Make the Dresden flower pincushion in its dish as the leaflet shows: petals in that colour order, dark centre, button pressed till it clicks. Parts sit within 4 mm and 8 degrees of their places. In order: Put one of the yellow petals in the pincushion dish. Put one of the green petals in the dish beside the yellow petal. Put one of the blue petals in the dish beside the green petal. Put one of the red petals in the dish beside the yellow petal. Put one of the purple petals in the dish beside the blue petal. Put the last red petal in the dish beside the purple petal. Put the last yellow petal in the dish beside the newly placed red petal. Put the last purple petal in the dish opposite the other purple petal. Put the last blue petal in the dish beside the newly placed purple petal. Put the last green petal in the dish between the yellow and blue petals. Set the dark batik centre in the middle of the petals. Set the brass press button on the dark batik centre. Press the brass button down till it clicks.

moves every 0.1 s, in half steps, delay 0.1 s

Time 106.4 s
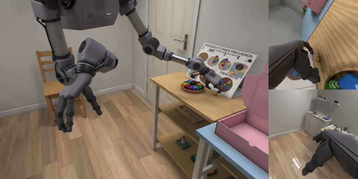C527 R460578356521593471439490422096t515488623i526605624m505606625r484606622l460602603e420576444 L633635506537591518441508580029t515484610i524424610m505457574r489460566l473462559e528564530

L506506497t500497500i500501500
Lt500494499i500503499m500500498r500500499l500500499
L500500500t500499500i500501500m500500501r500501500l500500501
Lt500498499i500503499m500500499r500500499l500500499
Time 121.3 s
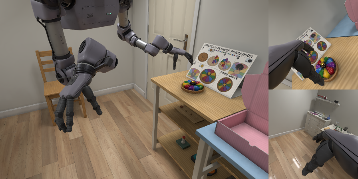C527 R460578356521593471439490422096t515488623i526605624m505606625r484606622l460602603e420576443 L580595523533595500405533501096t515512623i526395625m505394626r484394622l460399604e482551582

done
